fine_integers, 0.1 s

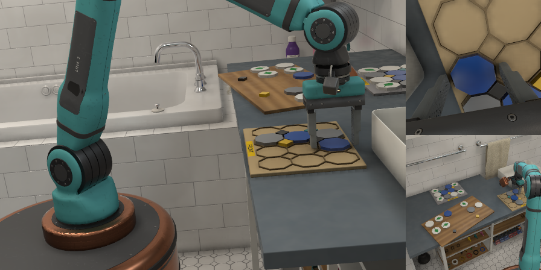R 538 -547 24, 0 0 -100, -95 31 0, 71. Camera 16 -1504 415, 24 92 -32, 95 -29 -9
53789,-54748,2395,-18468,25397,-31,7094

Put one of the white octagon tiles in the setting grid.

53966,-54239,4223,-18468,25399,-29,7094
